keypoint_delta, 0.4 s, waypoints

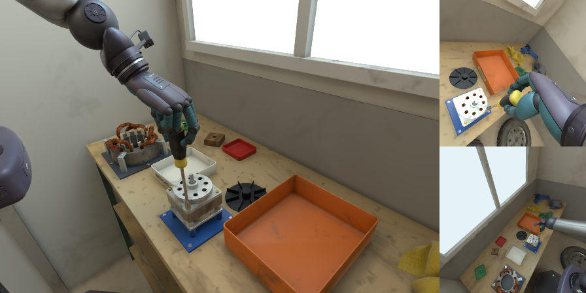R -99 236 439, -1 100 3, 95 2 -31, 25, tips 15 26 124, 24 66 125, 5 66 125, -10 43 56, -22 42 51. Base. Camera 1360, -3 51 86, 100 5 0

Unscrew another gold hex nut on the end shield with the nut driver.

R501499500513501482487500517t503527490i498485495m500488495r500499500l500500500 B500500500
